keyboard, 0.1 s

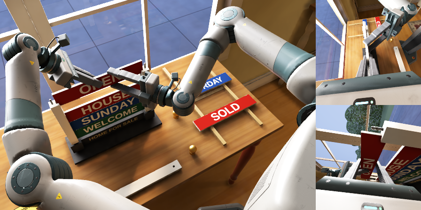R -163 633 604, -91 0 43, 0 100 0, 57. L -214 627 582, 54 79 30, 49 0 -87, 8. Base. Camera 951, -1 79 61, 100 2 0

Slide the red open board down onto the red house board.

R> z19 L> x8
